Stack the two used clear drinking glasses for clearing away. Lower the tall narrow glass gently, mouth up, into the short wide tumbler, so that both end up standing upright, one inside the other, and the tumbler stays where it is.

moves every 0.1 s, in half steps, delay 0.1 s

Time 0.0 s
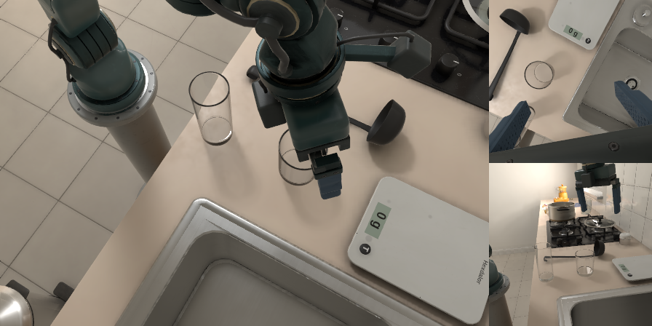C567 R517609303520598497519493402110

hold
R496502507497490501500
R488506519491474504500
R480508528485456505500
R476512534480440509500
R475512536479432510500
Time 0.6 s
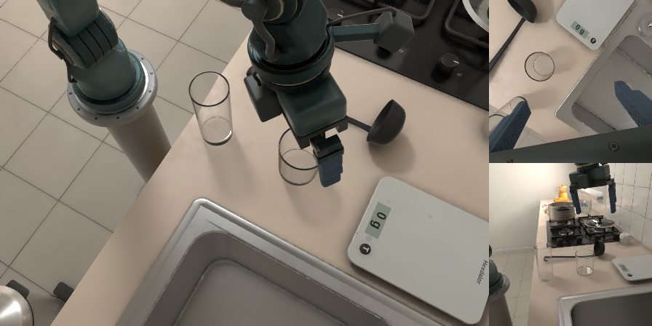C567 R514611307519598494539487409110

R476512534478426512500
R475510532477422514500
R476510530476420515500
R477510528478420517500
R479510529478420519500
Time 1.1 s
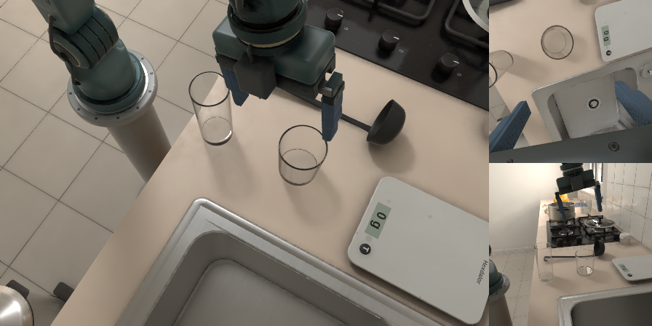C567 R508613315514598486587481455110

R479510529479418522500
R479510529479416525500
R478512527481414526500
R478512527480412528500
R478512527481410530500
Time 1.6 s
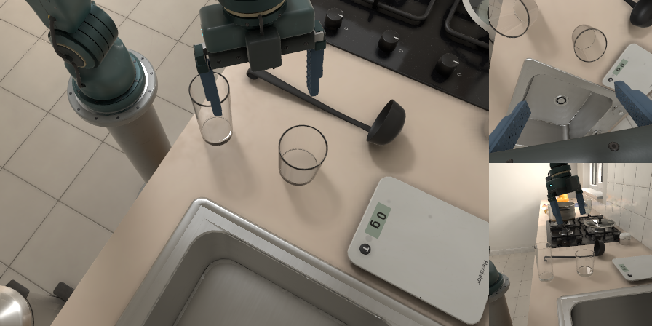C567 R502616323508597476594501534110

R480510528482410531500
R477510528485408535500
R477512528484408537500
R476514530484406540500
R476514530486406544500
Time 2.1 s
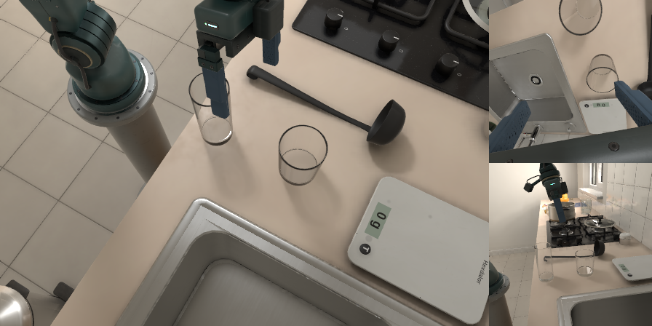C567 R497619330503594466538531587110

R476514530486406548500
R475514532487404551500
R473518535490402553500
R472520537492402557500
R469524537493402560500
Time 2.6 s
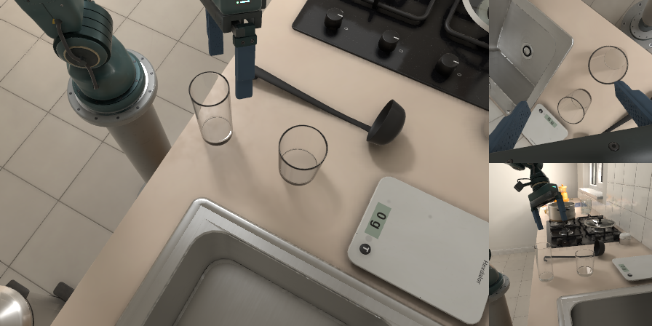C567 R491623337496590456457538582110

R469526537493406560500
R471528534496420554500
R475530529497434546500
R482528517500452533500
R488524507500470522500
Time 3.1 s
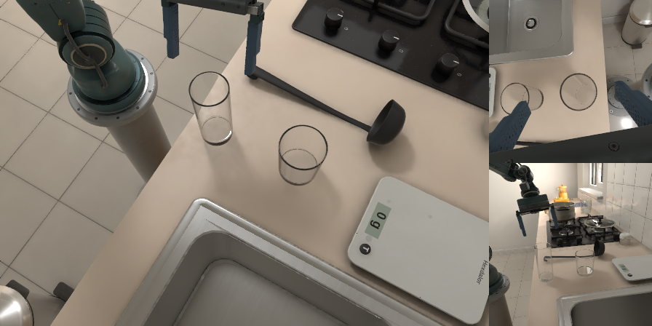C567 R484630346490584447405507529110

R494514501500486512500
hold
R500502500
hold
hold
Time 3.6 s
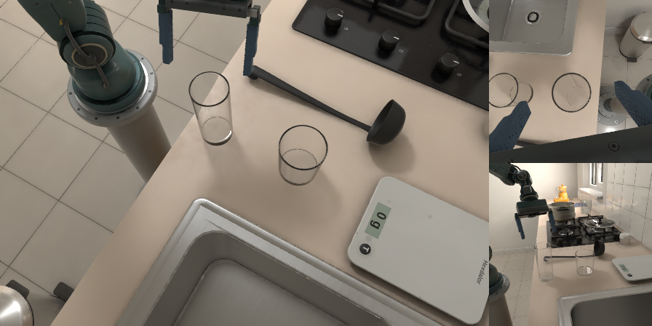C567 R483632346489584446402500519110

R499514494
R499532487500500500495
R498556480
R497574475500500500481
R496574476
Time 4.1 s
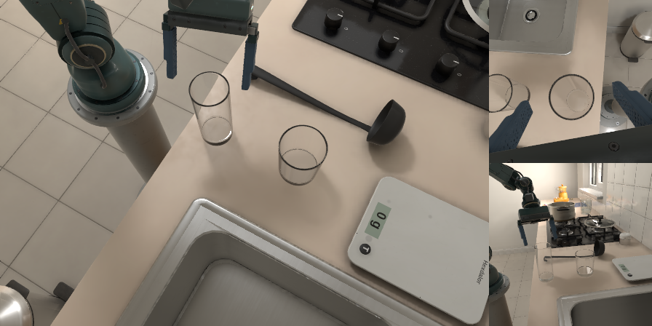C567 R483640343489583446402500520095

R496566481503500499495
R497546486
R498530492
R498514496
hold
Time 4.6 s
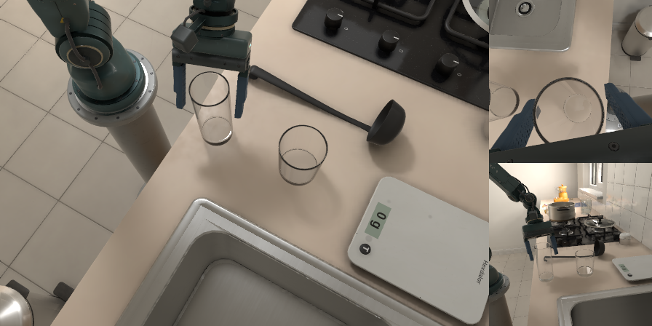C567 R482653339489584447402500520086

R500500500
R502500501500500500468
hold
R500500500
hold
hold
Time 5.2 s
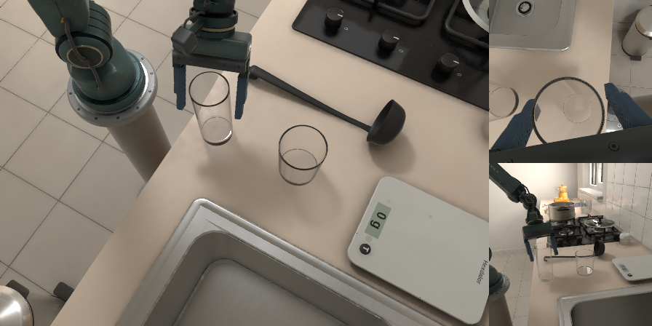C567 R482653339489584447402500520083

hold
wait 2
R500488500
R500476500
R503456499498498499500
R503438499498494499500
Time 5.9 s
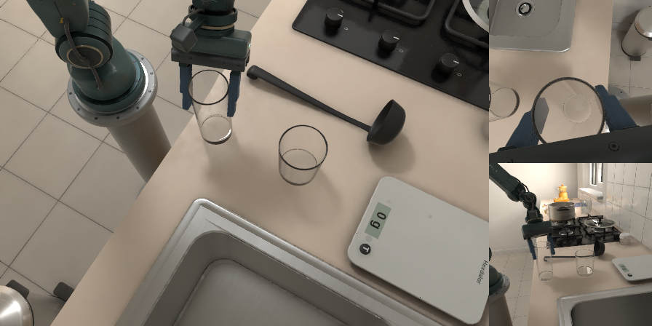C567 R482651339489584447402500520063

R509418496500484500500
R520406491500474500500
R534408484500466500500
R548420476498462499500
R563440472498462499500
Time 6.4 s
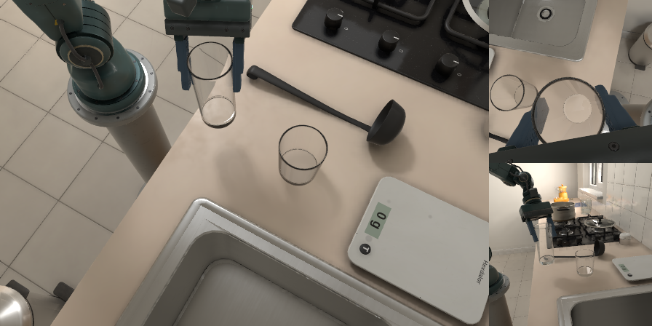C567 R486632337498584446400500503063

R574458466498462499500
R583474463498462499500
R587486460498462499500
R588496459500464500500
R587504460500468500500
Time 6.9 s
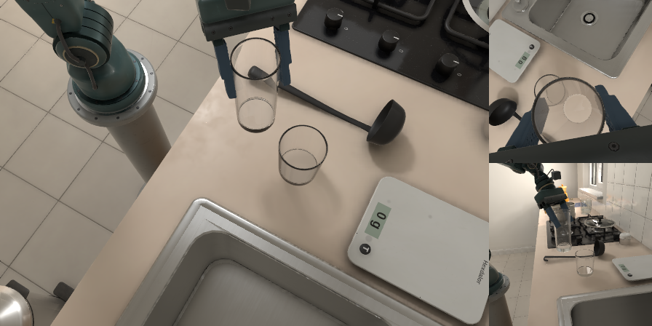C567 R504622329516584448404500471063

R574512466500476500500
R557516474500484500500
R536516485
R521514492
R509508496
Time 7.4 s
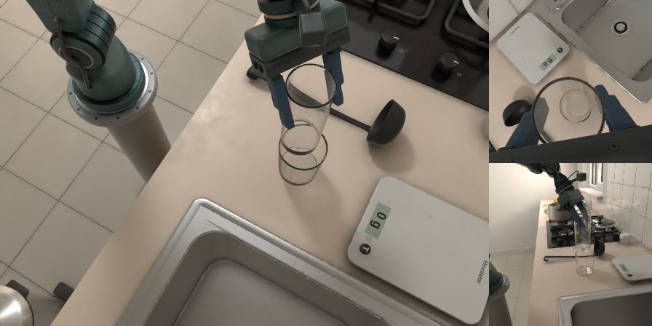C567 R520625321524584452411500454063

R503504499
hold
hold
hold
R500504500
R500510500
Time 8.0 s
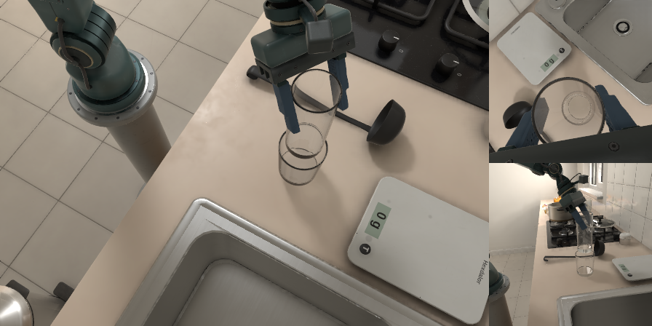C567 R521626321525584452411500454063

R500522500
R497532501
R497544501
R499548502
R500552500
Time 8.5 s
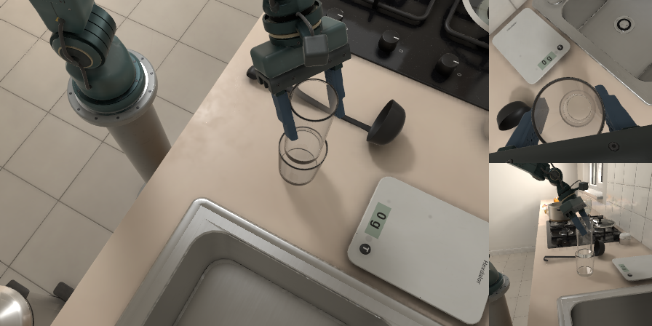C567 R521633321525584452411500454063

R500552500
R500548500
R499542502
R499532502
R500524500
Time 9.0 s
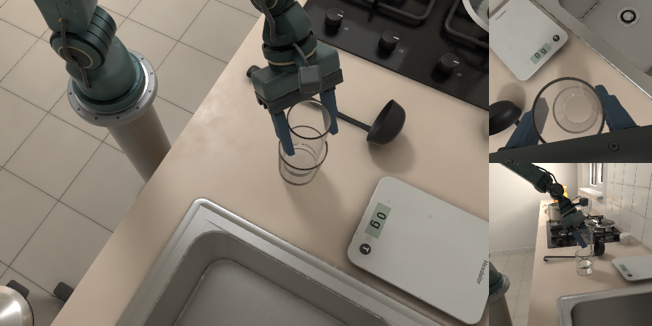C567 R521646321525584452411500454063

R500516500
R500512500
R500510500
R500506500
hold
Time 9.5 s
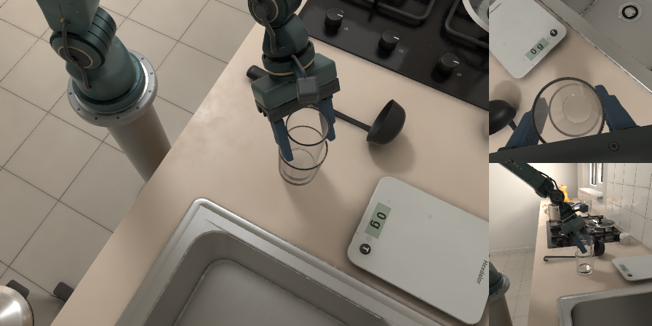C567 R521650321525584452411500454063

hold
R499502502500500500521
hold
hold
R500502500
hold
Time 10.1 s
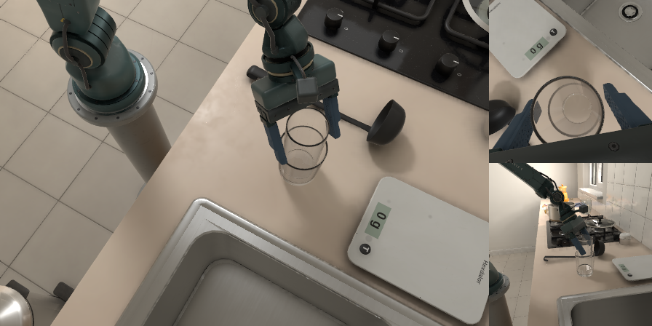C567 R521650321525584452411500454084

hold
R499494502500500500526
R498486503
R495468508
R494450513
